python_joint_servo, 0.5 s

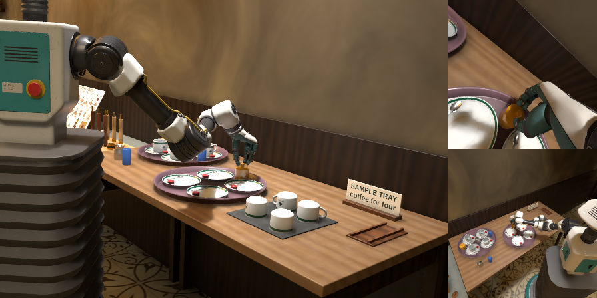R joints 16 41 82 12 -71 47, 482 -576 880, 2 -2 -100, 65 -76 3, 24, tips 15 27 124, 24 66 126, 7 67 126, -10 41 63, -22 40 57. Torso joints 368. Base. Camera -1299 -515 1320, 98 1 -22, 2 -100 5
arm.servo_j([0.273, 0.715, 1.437, 0.214, -1.236, 0.829])
arm.gripper.move(0.024)
arm.move_thumb(0.015, 0.027, 0.124)
arm.move_index(0.024, 0.066, 0.126)
arm.move_middle(0.007, 0.067, 0.126)
arm.move_ring(-0.010, 0.041, 0.063)
arm.move_little(-0.022, 0.040, 0.057)
torso.move(0.368)
base.move(0.000, 0.000, 0.000)

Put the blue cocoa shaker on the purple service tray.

arm.servo_j([0.317, 0.721, 1.599, 0.330, -1.373, 0.743])
arm.gripper.move(0.058)
arm.move_thumb(0.015, 0.010, 0.124)
arm.move_index(0.024, 0.083, 0.126)
arm.move_middle(0.007, 0.084, 0.126)
arm.move_ring(-0.010, 0.040, 0.066)
arm.move_little(-0.022, 0.040, 0.059)
